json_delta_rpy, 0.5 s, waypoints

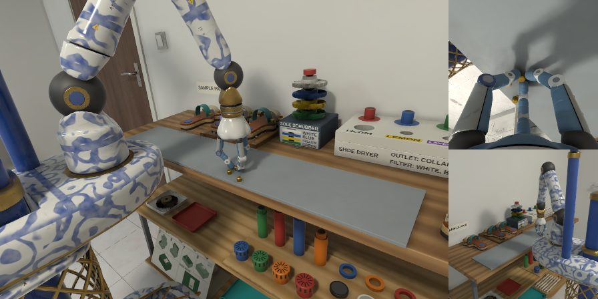R 353 -187 22, 0 0 -100, 50 -87 0, 12, tips 0 -14 146, 11 6 145, -13 8 146. Base. Camera -159 -640 370, 66 64 -40, 66 -74 -10

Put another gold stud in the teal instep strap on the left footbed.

{"arm": {"position": {"x": 0.1, "y": 0.0, "z": 10.9}, "grip": 0.05, "thumb": {"thumb_x": 0.0, "thumb_y": 2.2, "thumb_z": -0.6}, "index": {"index_x": -1.2, "index_y": -0.6, "index_z": -0.2}, "middle": {"middle_x": 2.7, "middle_y": -1.9, "middle_z": -1.2}}, "base": {"forward": 0.3, "left": 0.1, "turn_left": 0.0}}
